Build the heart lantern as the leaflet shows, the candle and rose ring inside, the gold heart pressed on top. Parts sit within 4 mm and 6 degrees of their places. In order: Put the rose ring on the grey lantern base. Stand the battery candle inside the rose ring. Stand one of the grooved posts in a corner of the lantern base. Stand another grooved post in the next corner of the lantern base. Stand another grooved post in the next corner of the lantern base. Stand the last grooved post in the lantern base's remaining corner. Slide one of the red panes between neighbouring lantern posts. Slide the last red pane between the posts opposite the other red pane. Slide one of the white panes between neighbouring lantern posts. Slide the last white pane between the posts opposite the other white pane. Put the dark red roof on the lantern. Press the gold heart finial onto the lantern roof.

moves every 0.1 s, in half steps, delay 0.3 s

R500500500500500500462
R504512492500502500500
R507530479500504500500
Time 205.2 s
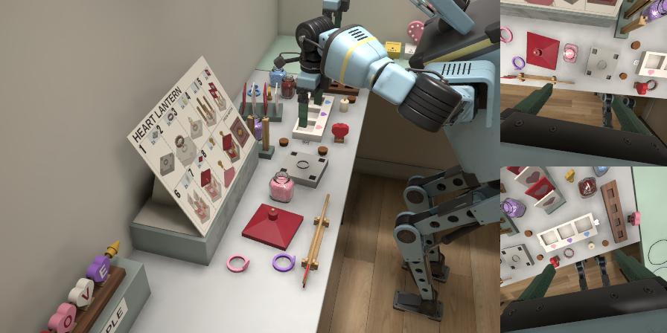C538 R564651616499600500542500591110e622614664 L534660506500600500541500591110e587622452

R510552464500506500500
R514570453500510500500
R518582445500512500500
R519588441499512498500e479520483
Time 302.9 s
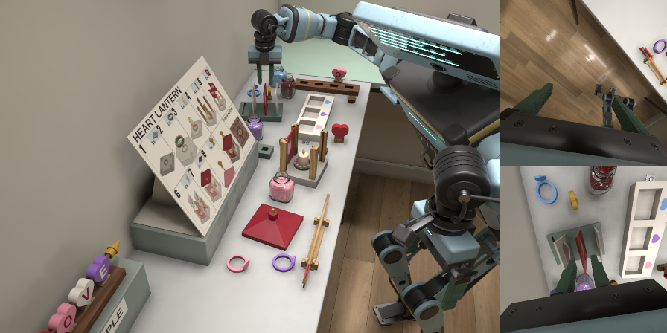C538 R507692611500600500599500489027e579654635 L570660372500600500477500597110e645621362

R500534500
R500524500
R500518500
R500512500
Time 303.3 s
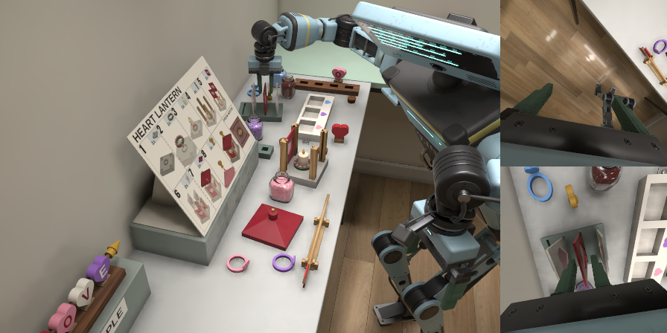C538 R507701611500600500599500489027e580655635 L570660372500600500477500597110e645621362

R500506500
hold
hold
R500500500498500501473
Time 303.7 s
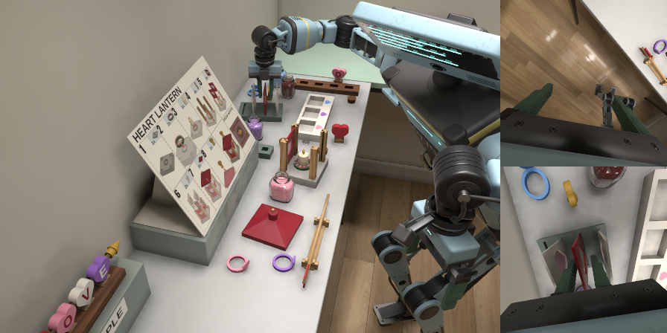C538 R507705611500600500599500489027e580656636 L570660372500600500477500597110e645621362

hold
hold
R500500500
hold
hold
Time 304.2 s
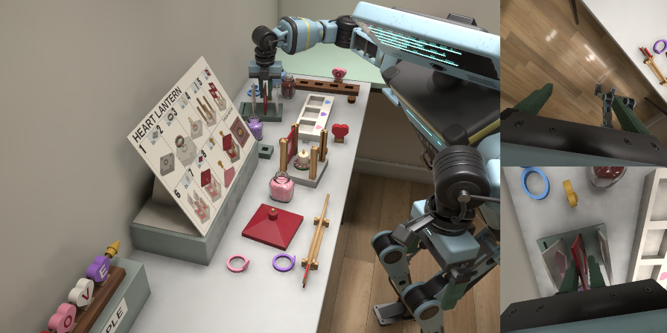C538 R507705611499600500599501489011e581656636 L570660372500600500477500597110e645621362

R500478500
R500452500
R499430498e491480495 Le500500500
R500416497
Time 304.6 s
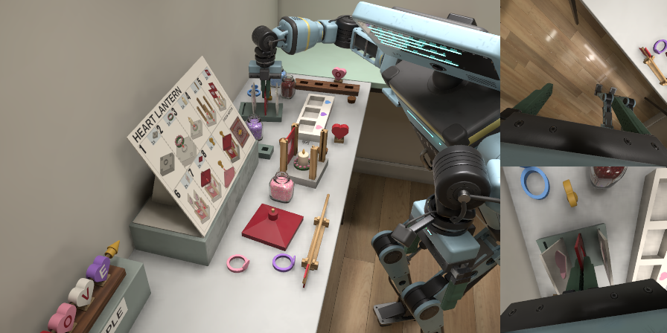C538 R507705612500600500599500489003e581656636 L570660372500600500477500597110e645621362

R502404496
R504406489
R508422478500502497500
R513444464502504499500
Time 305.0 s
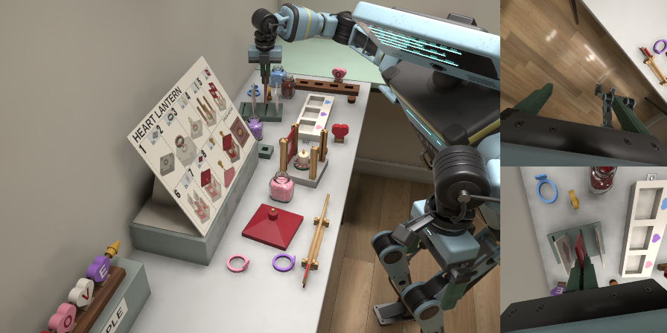C538 R507688611499600499599501489003e579653635 L570660372500600500477500597110e645621362

R522462444500506500500
R530472425500508500500
R535482413500508500500
R536486404499508498500e487484490
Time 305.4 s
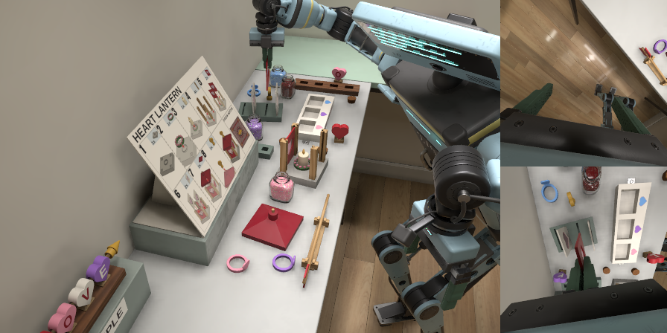C538 R510673605499600500599501487003e576649633 L570660372500600500477500597110e645621362

R536490404499510498500e482482487
R538490406500510500500e475482482
R538490403499510498500e473478478
R538490403499510498500
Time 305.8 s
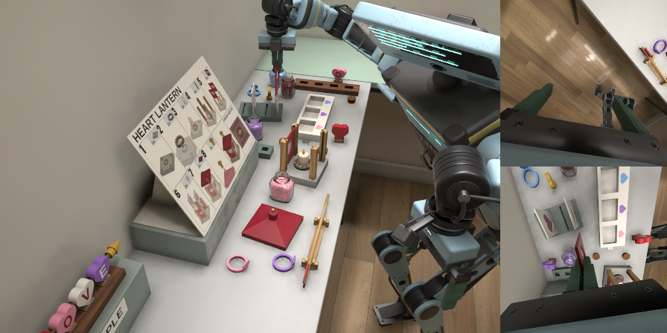C538 R519668583499600500598501479003e572645630 L570660372500600500477500597110e645621362

R536490404500508500500
R536492404500508500500
R538496403499510498500e463468460
R539498405497510500500e463464450
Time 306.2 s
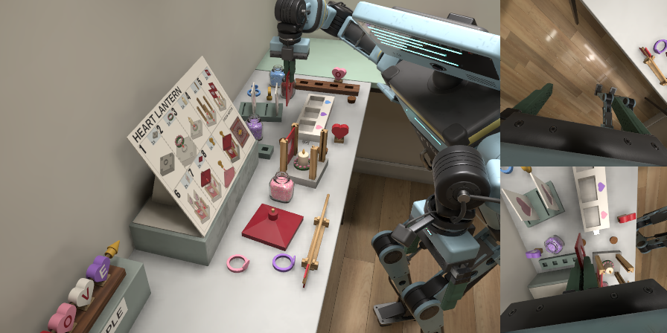C538 R526667565500600500596500473003e567641626 L570660372500600500477500597110e645621362

R539498405498510501500e462466446
R538500406500510500500e460468440
R534504411500508500500e463468437
R529508424500508500500e469474442
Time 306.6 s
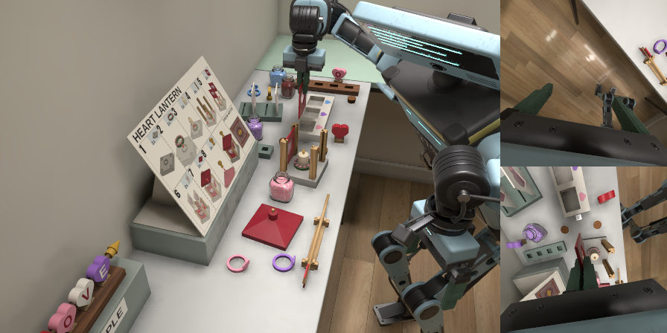C538 R535666544500600500594500467003e558634616 L570660372500600500477500597110e645621362

R525510442499506498500e478484456
R518512458497504500500
R510510474
R506508485500502500500
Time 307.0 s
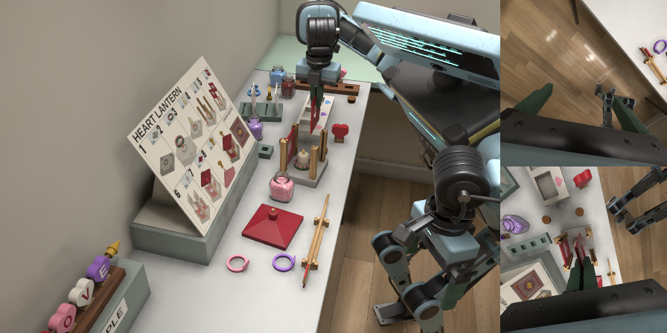C538 R542667526500600501592500461003e550628602 L570660372500600500477500597110e645621362

hold
hold
hold
hold
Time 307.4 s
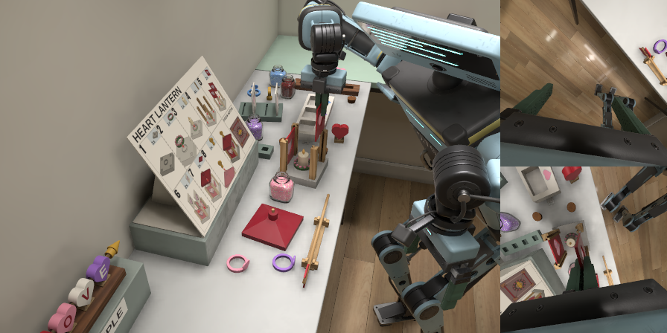C538 R544669521500600500591500459003e547626597 L570660372500600500477500597110e645621362

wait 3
R500506500
R501510502
R501512502
R501510502
R500510500
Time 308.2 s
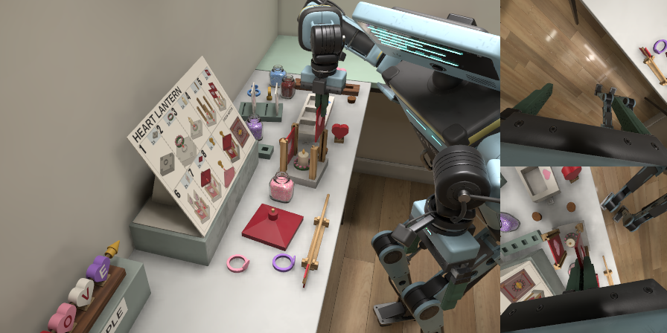C538 R545670521500600500591500459003e547627597 L570660372500600500477500597110e645621362

R500508500
R500508500
R500508500
R500508500
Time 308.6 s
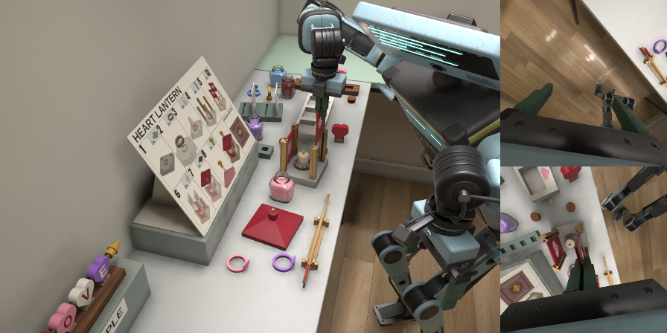C538 R545672521500600500591500459003e547628598 L570660372500600500477500597110e645621362

R500508500
R500508500
R500506500
R500504500
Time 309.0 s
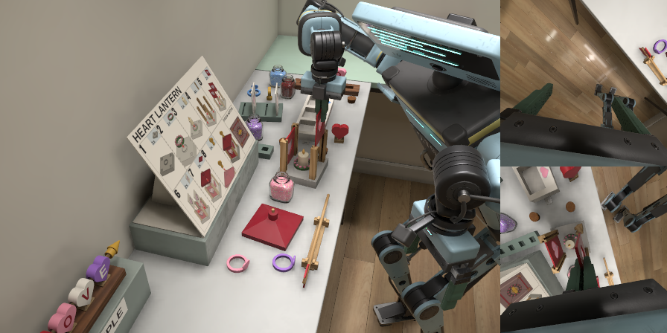C538 R545674521500600500591500459003e546629598 L570660372500600500477500597110e645621362

hold
hold
hold
R500516500
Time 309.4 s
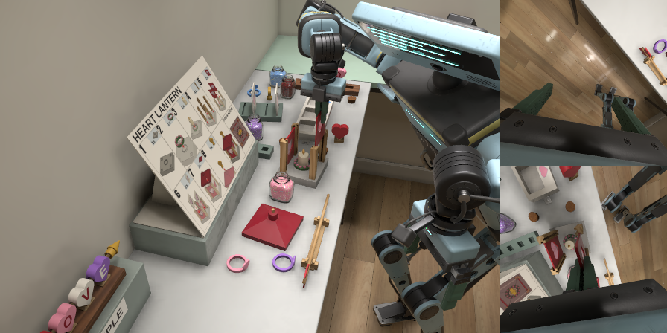C538 R545675521500600500591500459003e546629598 L570660372500600500477500597110e645621362

R500536500
R500552500
R501560502e494520502
R501564502
R500564500
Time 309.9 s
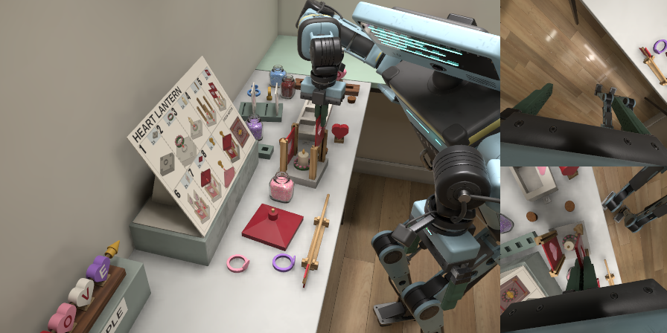C538 R545680521500600500591500459003e545633598 L570660372500600500477500597110e645621362

R500554500
R500542500
R500530500
R500522500
